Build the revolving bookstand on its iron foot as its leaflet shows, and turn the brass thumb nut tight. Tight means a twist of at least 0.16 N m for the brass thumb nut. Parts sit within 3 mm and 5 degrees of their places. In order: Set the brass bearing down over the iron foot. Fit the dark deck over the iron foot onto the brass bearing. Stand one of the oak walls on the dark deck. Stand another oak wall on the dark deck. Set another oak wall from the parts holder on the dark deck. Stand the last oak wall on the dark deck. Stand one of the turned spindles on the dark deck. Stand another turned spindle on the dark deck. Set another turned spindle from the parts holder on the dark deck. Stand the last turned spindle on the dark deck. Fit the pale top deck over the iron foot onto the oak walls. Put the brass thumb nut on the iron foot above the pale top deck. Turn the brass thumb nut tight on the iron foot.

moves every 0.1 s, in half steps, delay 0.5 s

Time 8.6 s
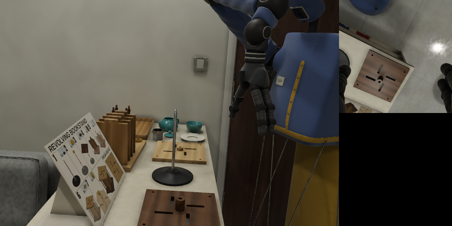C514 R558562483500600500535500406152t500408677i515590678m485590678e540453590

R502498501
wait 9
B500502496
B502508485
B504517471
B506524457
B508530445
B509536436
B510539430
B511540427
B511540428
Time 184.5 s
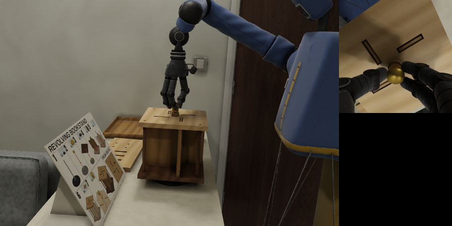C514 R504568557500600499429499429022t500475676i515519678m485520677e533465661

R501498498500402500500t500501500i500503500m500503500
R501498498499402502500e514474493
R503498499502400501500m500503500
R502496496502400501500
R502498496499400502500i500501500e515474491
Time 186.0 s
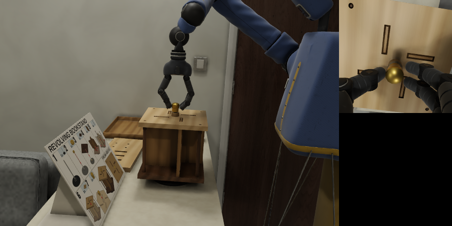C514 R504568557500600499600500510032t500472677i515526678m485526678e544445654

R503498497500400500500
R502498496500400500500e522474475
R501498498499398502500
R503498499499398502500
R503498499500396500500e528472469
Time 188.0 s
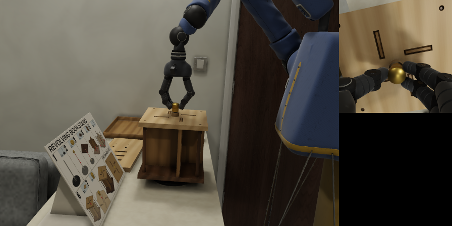C514 R504568557500600499408500539021t500477676i515522678m485520678e564422636

R503496499501602498500m500491497
R503498499501600498500
R503498499500600500500
R504498500500600500500e475532515
R504498500501598498500
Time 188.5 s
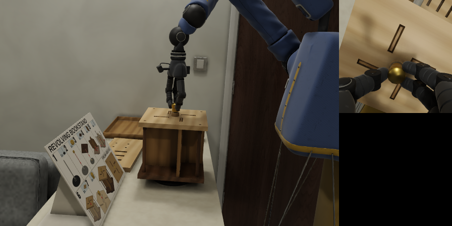C514 R504568557500600498479501598020t500477676i515521678m485519677e555430645

R505498498501598498500
R505496498501600498500
R505496498501600498500e477532511
R505498498501600498500
R508496497501600498500
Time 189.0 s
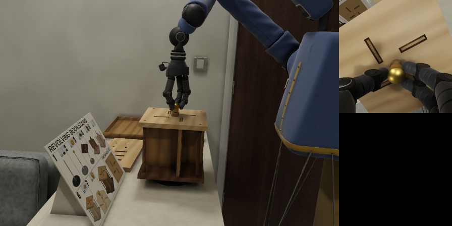C514 R503568557499600498567502574020t500477677i515521678m485519677e549438651

R508496497501598498500e480532510
R506498496501598498500
R506498496501600498500e481532509
R507496494498600499500
R507496494498598499500
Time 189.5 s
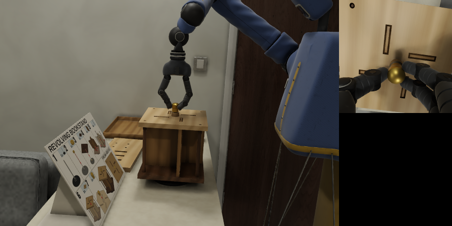C514 R503568557499600499599501490020t500477677i515520678m485519677e543447655

R507496494499598497500e482530505
R508496493501598498500e486526502
R508496493501600498500e485530504
R506496492498600499500t500515495i500491497m500494498e484530506
R506498492498598499500t500506498i500496499m500497499e485528504
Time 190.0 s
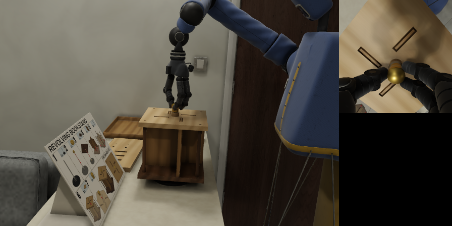C514 R503568557499600499551500414020t500476677i515520678m485518677e538455659

R506496492498596499500t500499500i500501500m500501500e486528502
R504496491498564499500t500498500i500502500m500502500
R503498493500492500500t500497500i500503500m500502500
R503498495500430500500t500497500i500505500m500503500
R502498496502406501500t500497500e511478494
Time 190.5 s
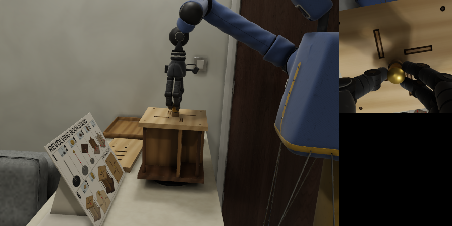C514 R503568558499600499461499408020t500477677i515520678m485519677e534462660

R501500498502400501500
R503498497500400500500e513474495
R502498496500400500500t500500499i500501500m500502500
R501498498499400502500i500501500m500503500
R503498499499402502500t500501500e514474493
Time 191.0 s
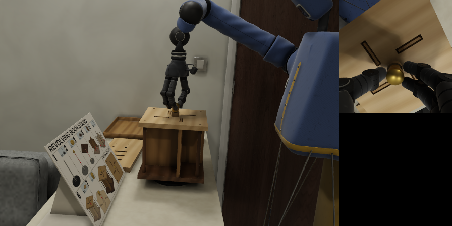C514 R504568557500600499443499418028t500473677i515523678m485522678e533465661

R503498499501402503500i500501500
R502498496501400503500
R502498496500400500500e516474490
R501496498500402500500
R503496499500402500500
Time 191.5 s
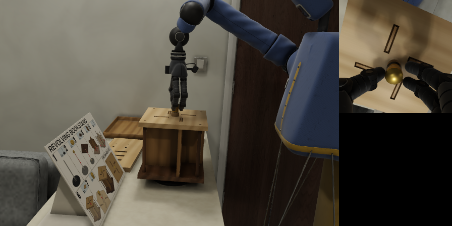C514 R504568557500600499532499405032t500471676i515526678m485525678e536457659

R503498499501400503500e517472486
R502498496499400502500
R502498496500400500500e521470483
R503500499502402501500
R503498499499402502500
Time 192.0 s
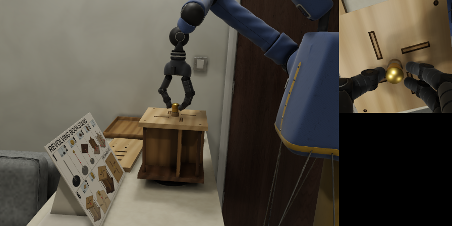C514 R504568557500600499595500469033t500471677i515527678m485527678e541449656

R503498499499400502500e520472485
R500498500499400502500
R502496496500402500500
R503498497500400500500e525472474
R503498499499398502500
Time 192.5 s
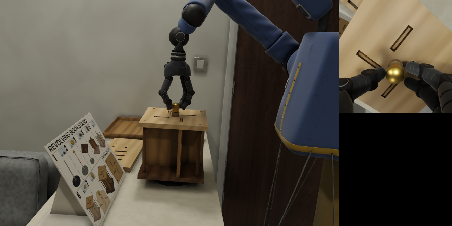C514 R504568557500600499582501558033t500471677i515527678m485527678e547440651

R503496499499396502500
R501496498502396501500
R501498498502396501500t500505500i500496500m500496500e528472464
R502498496499398502500t500506500i500495500m500495500
R503498497499398502500t500506500
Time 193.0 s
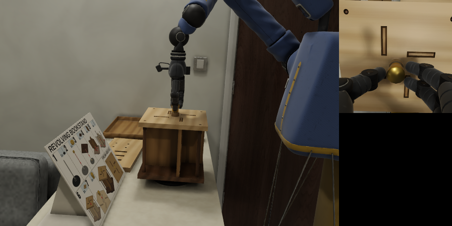C514 R504568557500600499502501600033t500471677i515527678m485527678e554432646

R503498499500428500500t500501500i500495500m500495500
R500498500500470500500i500495500m500495500
Rt500503499i500499500m500499500
R503500499500500500500t500510497i500496498m500497498
R503500497t500516494i500492497m500493497
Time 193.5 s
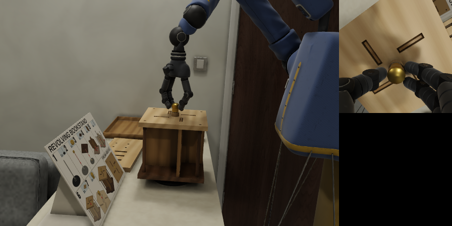C514 R504568557499600499418500558027t500475677i515524678m485524678e562424637

R502498496500532500500t500521492i500486495m500488496e489508504
R501498498500574500500t500521492m500487496
R501498498500598500500i500485495
R500498500501602498500m500487495
R500498500501602498500
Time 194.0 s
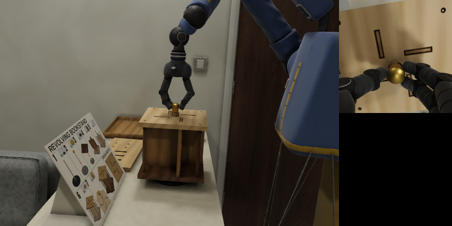C514 R504568557499600499404500528023t500476677i515522678m485521678e564422635

R500498500500600500500i500486495e471532529
R502498501500600500500
R502498501500602500500
R502498501501602498500e472532522
R504498502501600498500
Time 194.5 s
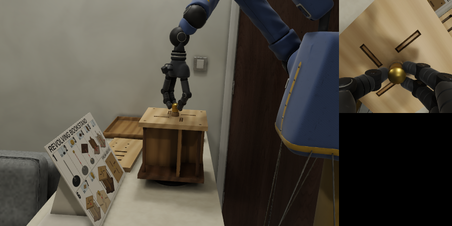C514 R504568557500600499440501580020t500478677i515521678m485519677e559427641

R505498503501600498500
R505498503500600500500
R506498501500600500500e475532515
R506498501501602498500
R508498502501602498500t500521491m500489496
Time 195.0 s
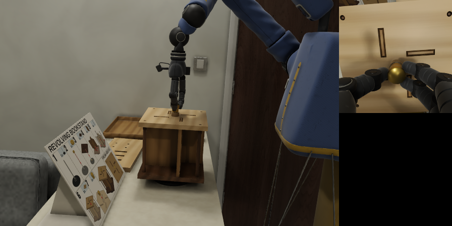C514 R503568557500600498530502595020t500477677i515521678m485519677e551435648

R509498500501600498500e476534513
R509498500501600498500e480532510
R510498498501600498500e478534510
R510496498499600497500e478534510
R508498497499596497500e480532510
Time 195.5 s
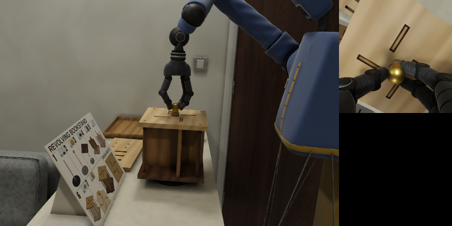C514 R503568557499600498595501532020t500477677i515520678m485519677e545443654

R509498495499574497500
R509496495501550498500
R509496495501538498500
R509496495500536500500e503496497
R509496495498536499500e511480494
